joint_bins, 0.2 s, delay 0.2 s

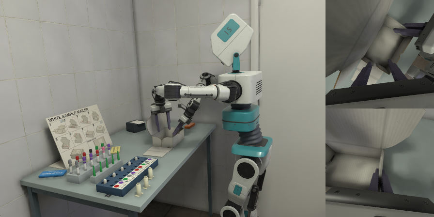R joints 98 1 -121 102 51 -66 110, 500 45 34, 60 8 -80, 12 -99 0, 9. L joints 100 50 -102 99 101 -80 4, 479 224 119, 0 -13 -99, -68 -73 9, 62. Torso joints 390. Base. Camera -352 1555 559, 52 -83 -19, -85 -52 -6

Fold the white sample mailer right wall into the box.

128 128 128 128 128 128 128 9 129 126 127 132 126 135 182 202 129 128 128 128
